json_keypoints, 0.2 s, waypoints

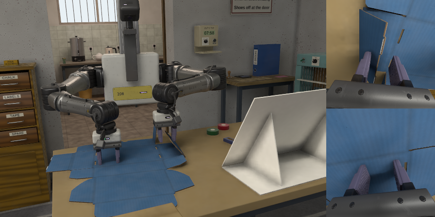R 653 -126 15, 0 0 -100, 2 -100 0, 50. L 598 95 57, 0 0 -100, 3 -100 0, 40. Base. Camera 1623 -72 431, -96 15 -24, 16 99 -3
{"right": {"points": [652.7, -125.7, 134.8, 652.0, -90.6, 14.9, 653.7, -160.6, 14.8]}, "left": {"points": [598.0, 94.6, 177.4, 599.2, 65.1, 57.3, 597.5, 124.6, 57.4]}, "base": [0.0, 0.0, 0.000]}

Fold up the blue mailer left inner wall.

{"right": {"points": [650.8, -126.0, 122.9, 650.1, -91.0, 2.9, 652.0, -161.1, 3.0]}, "left": {"points": [595.8, 123.7, 176.4, 596.4, 113.9, 56.4, 595.8, 133.9, 56.4]}}
